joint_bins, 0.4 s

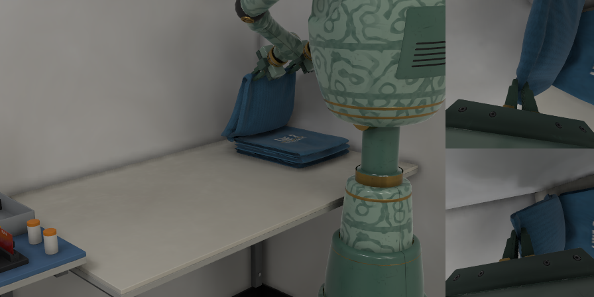R joints 41 4 -26 57 22 -44 108, 692 -127 289, 81 18 -56, -53 -19 -83, 7. L joints 75 1 -114 60 45 -76 42, 632 49 287, 81 19 -56, -53 -18 -83, 9. Torso joints 557. Base. Camera -1266 1029 614, 88 -39 -27, -41 -91 -2

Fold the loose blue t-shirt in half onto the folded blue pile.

114 133 129 142 125 129 129 10 121 127 128 132 126 121 136 13 128 128 128 128
